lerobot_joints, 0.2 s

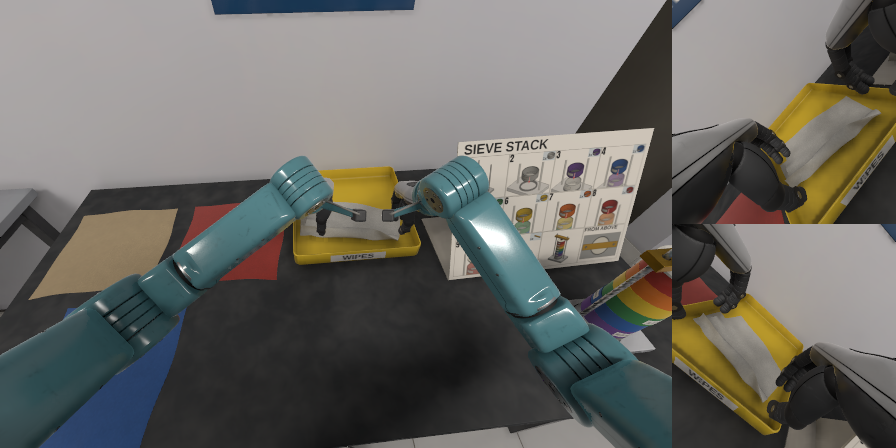R joints 41 16 -31 102 14 -89 30, 561 -138 897, 2 1 -100, 100 7 2, 23, tips 16 30 123, 21 67 125, 4 70 125. L joints 54 9 -53 91 11 -86 49, 572 27 899, 7 1 -100, -100 7 -6, 46, tips 15 -16 124, 22 -78 126, 4 -77 125. Torso joints 298. Base. Head 0 48. Camera 150 0 1352, 67 0 -74, 0 -100 0
{"right_j1.pos": 41.2, "right_j2.pos": 15.9, "right_j3.pos": -31.1, "right_j4.pos": 102.3, "right_j5.pos": 13.5, "right_j6.pos": -88.6, "right_j7.pos": 29.8, "right_grip.pos": 24, "right_thumb_x.pos": 15.5, "right_thumb_y.pos": 29.9, "right_thumb_z.pos": 123.0, "right_index_x.pos": 21.0, "right_index_y.pos": 66.8, "right_index_z.pos": 124.5, "right_middle_x.pos": 4.4, "right_middle_y.pos": 69.6, "right_middle_z.pos": 124.6, "left_j1.pos": 54.3, "left_j2.pos": 8.8, "left_j3.pos": -52.7, "left_j4.pos": 91.1, "left_j5.pos": 11.3, "left_j6.pos": -86.2, "left_j7.pos": 48.5, "left_grip.pos": 48, "left_thumb_x.pos": 15.4, "left_thumb_y.pos": -16.1, "left_thumb_z.pos": 124.2, "left_index_x.pos": 21.5, "left_index_y.pos": -77.5, "left_index_z.pos": 125.7, "left_middle_x.pos": 4.4, "left_middle_y.pos": -77.3, "left_middle_z.pos": 125.3, "t1.pos": 298.4, "forward.pos": 0.0, "left.pos": 0.0, "turn_left.pos": 0.0, "pan.pos": 0.0, "tilt.pos": 48.1}

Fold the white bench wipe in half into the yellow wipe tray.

{"right_j1.pos": 43.4, "right_j2.pos": 13.9, "right_j3.pos": -31.1, "right_j4.pos": 96.3, "right_j5.pos": 12.5, "right_j6.pos": -88.2, "right_j7.pos": 30.8, "right_grip.pos": 34, "right_thumb_x.pos": 14.8, "right_thumb_y.pos": 22.9, "right_thumb_z.pos": 124.5, "right_index_x.pos": 21.0, "right_index_y.pos": 71.2, "right_index_z.pos": 125.9, "right_middle_x.pos": 4.4, "right_middle_y.pos": 71.0, "right_middle_z.pos": 125.3, "left_j1.pos": 56.7, "left_j2.pos": 7.1, "left_j3.pos": -52.1, "left_j4.pos": 83.7, "left_j5.pos": 15.7, "left_j6.pos": -81.3, "left_j7.pos": 43.1, "left_grip.pos": 42, "left_thumb_x.pos": 15.4, "left_thumb_y.pos": -19.1, "left_thumb_z.pos": 124.2, "left_index_x.pos": 21.5, "left_index_y.pos": -72.5, "left_index_z.pos": 125.7, "left_middle_x.pos": 4.4, "left_middle_y.pos": -72.3, "left_middle_z.pos": 125.3, "t1.pos": 298.4, "forward.pos": -0.1, "left.pos": 0.1, "turn_left.pos": 0.0, "pan.pos": 0.0, "tilt.pos": 48.1}
